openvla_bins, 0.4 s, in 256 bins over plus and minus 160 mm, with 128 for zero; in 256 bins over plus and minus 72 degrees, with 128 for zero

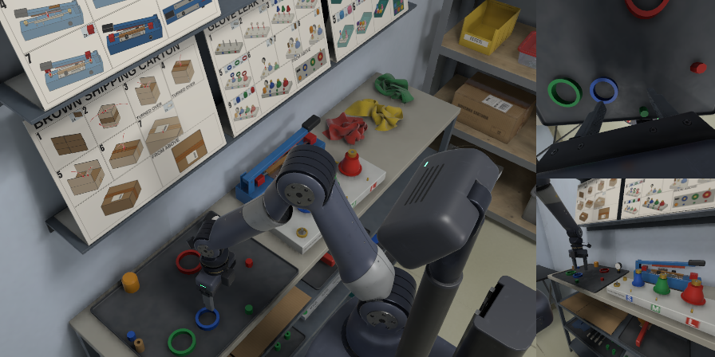R -126 294 1398, 1 70 71, 47 -63 62, 76. Base. Camera 2114, 0 -70 -71

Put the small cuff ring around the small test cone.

106 155 117 128 108 108 176 128 128 128
